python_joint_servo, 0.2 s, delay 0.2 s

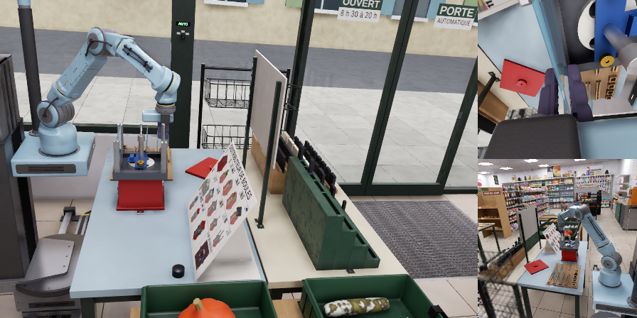R joints 30 34 -18 78 -13 82 20, 490 -371 1062, 0 0 -100, -100 4 0, 12. Torso joints 501. Base. Camera 423 -1762 1625, 22 88 -42, 98 -20 9
arm.servo_j([0.522, 0.586, -0.314, 1.366, -0.228, 1.439, 0.344])
arm.gripper.move(0.012)
torso.move(0.501)
base.move(0.000, 0.000, 0.000)

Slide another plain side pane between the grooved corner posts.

arm.servo_j([0.468, 0.512, -0.325, 1.343, -0.295, 1.558, 0.353])
